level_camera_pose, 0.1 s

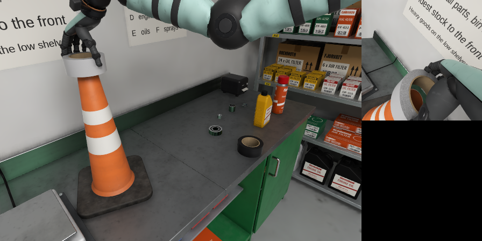R -288 146 644, -1 100 0, -89 -1 45, 96, tips 16 -11 123, 26 110 121, 5 111 125, -16 108 121, -40 101 104. Base. Camera 645, -2 48 88, 100 3 0
R428537411499600500411499545096t500500500i500500500m500500500r500500500l500500500 B500500500

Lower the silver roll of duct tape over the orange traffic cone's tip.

R428545411500600500410500545091t497520502i500485504m499480503r502487503
